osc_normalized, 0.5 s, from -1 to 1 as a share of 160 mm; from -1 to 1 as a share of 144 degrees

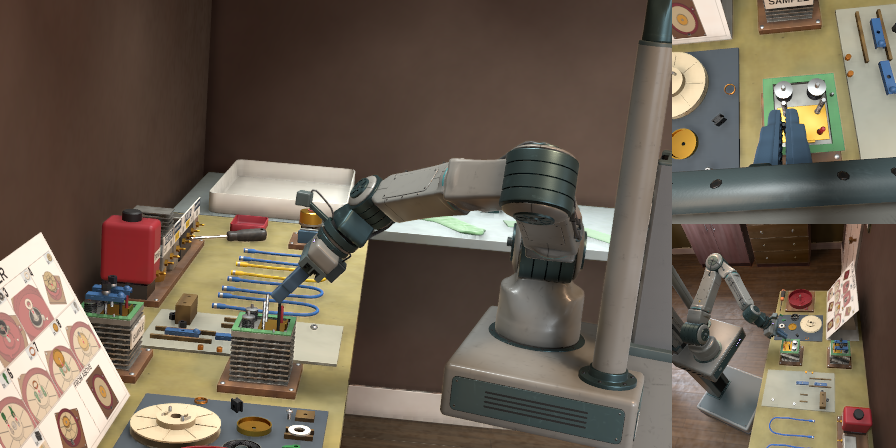R 463 200 988, 62 18 -76, 28 -96 0, 3. Base. Camera -163 1778 1533, 31 -92 -24, -94 -34 8

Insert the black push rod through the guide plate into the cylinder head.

[0.002, -0.004, -0.194, 0.000, 0.000, 0.000, 0.99, 0.000, 0.000, 0.000]
